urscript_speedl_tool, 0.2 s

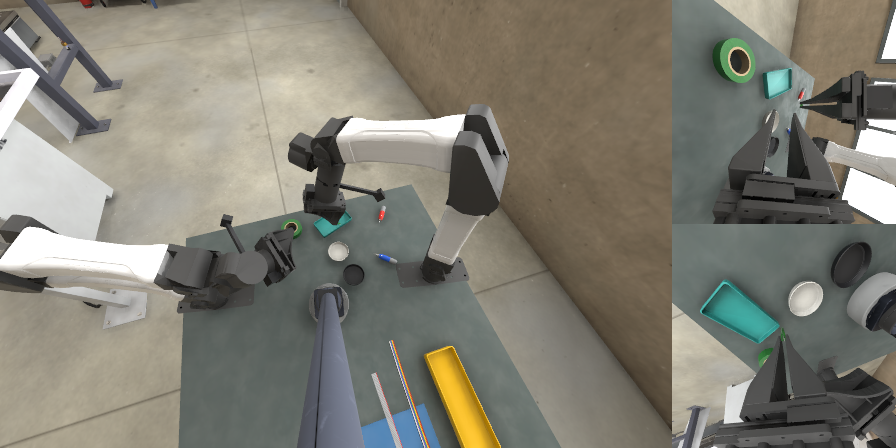R -2 539 304, -20 95 -25, 17 -22 -96, 6. L -124 513 254, 61 53 59, 57 -81 14, 22. Camera 627, 0 88 48, 100 0 0

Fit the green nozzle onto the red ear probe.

speedl(in_tool([-0.004, -0.061, -0.040, -0.13, -0.32, 1.12]), a=5) # right
rq_move(243) # right
speedl(in_tool([-0.075, 0.096, 0.181, 0.00, 0.01, 0.01]), a=5) # left
rq_move(179) # left
